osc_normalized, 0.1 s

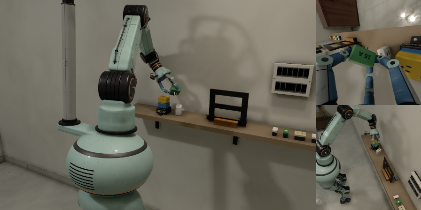R 488 21 146, -3 -68 -73, 56 60 -58, 40, tips 0 -51 146, 12 11 147, -12 11 147. Base. Camera -827 -667 533, 82 49 -30, 51 -86 -1

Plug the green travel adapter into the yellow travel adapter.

[0.014, 0.072, 0.024, -0.007, -0.169, -0.153, 0.65, 0.000, 0.000, 0.000, 0.000, 0.000, 0.000, 0.000, 0.000, 0.000, 0.000, 0.000, 0.000]
